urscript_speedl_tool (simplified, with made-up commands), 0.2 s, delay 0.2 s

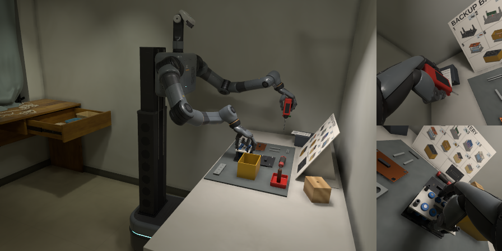R 332 542 1461, 1 100 1, 92 0 -38, 67, tips 17 5 124, 27 89 125, 6 89 124, -14 43 57. L 642 369 1734, 2 100 1, -98 2 17, 36, tips 13 -21 123, 26 -72 125, 6 -74 125, -14 -67 121. Base. Camera 613, 1 28 96, 100 -3 0

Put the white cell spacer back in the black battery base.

right: speedl(in_tool([0.000, 0.000, 0.000, 0.00, 0.00, 0.00]), a=5)
right: rq_move(115)
right: set_thumb([-0.004, -0.019, 0.002])
right: set_index([0.000, 0.011, 0.000])
right: set_middle([0.000, 0.010, 0.003])
right: set_ring([0.000, 0.000, 0.000])
left: speedl(in_tool([0.000, 0.000, 0.000, 0.00, 0.00, 0.00]), a=5)
left: rq_move(200)
left: set_thumb([0.000, 0.000, 0.000])
left: set_index([0.000, 0.000, 0.000])
left: set_middle([0.000, 0.000, 0.000])
left: set_ring([0.000, 0.000, 0.000])
set_base([0.000, 0.000, 0.00])
